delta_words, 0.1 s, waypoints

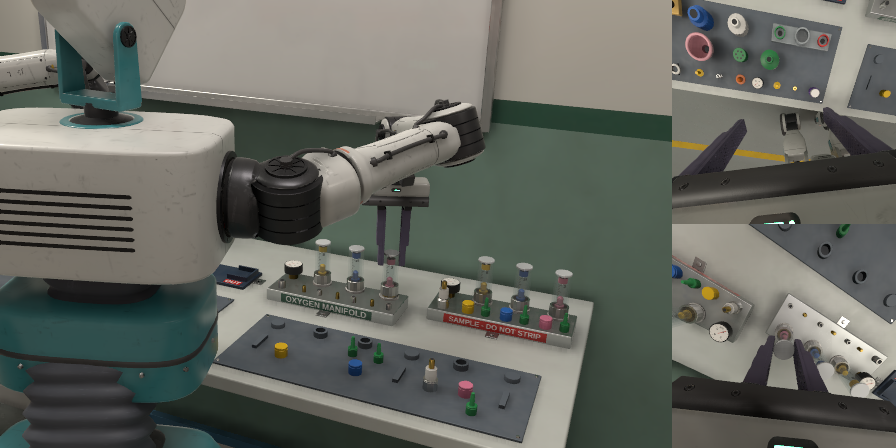R 127 564 1367, 0 100 0, -100 0 0, 31. L -406 428 1228, 0 100 0, 100 0 -9, 128. Base. Camera 1435, 1 34 94, 100 -3 0

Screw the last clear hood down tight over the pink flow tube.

R down 1 cw 39 close 6 L right 0 B500500500
